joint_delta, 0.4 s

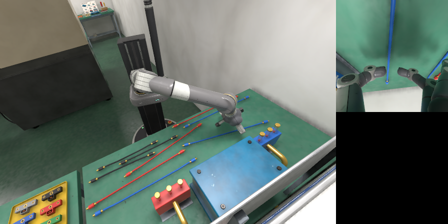R joints -5 62 62 83 -51 56 -137, 499 539 53, -14 43 -89, -99 -13 10, 26, tips 0 -26 158, 30 124 157, 0 23 160, -30 124 157. Torso joints 682. Base. Camera 1047 119 811, -72 3 -70, 16 98 -12

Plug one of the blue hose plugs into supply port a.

R334540452338470513529501t500500500i500500500m500500500r500500500 B500500500
